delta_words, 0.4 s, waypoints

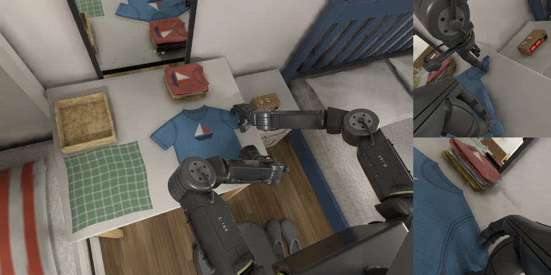R 272 934 504, -2 100 4, -44 -4 90, 41, tips 13 12 105, 20 66 106, 5 66 105, -8 34 56, -18 33 50. L 295 893 307, -1 100 2, 25 2 -97, 0, tips 12 -29 105, 14 -41 105, 5 -38 53, -8 -36 47, -18 -35 43. Base. Camera 1748, 14 91 39, 99 -15 0

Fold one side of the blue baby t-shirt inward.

R left 1 down 3 tipaway 0 open 1t500500500i500500500m500500500r500501500l500500499 L right 0t503477491i504520490m500500500r500500500l500501500 B500500500
